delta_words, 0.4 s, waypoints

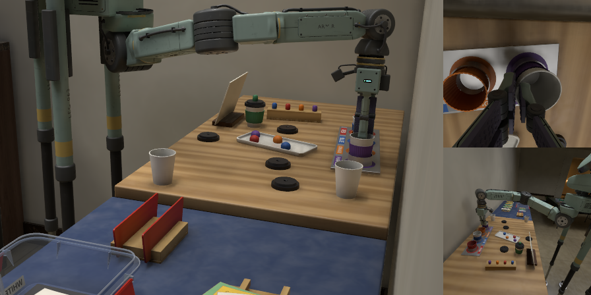R 340 368 1311, -3 99 -11, -29 -12 -95, 4. Base. Camera 445, 1 30 95, 100 -3 0

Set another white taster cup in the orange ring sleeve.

R right 0 tipaway 0 open 11 B500500500
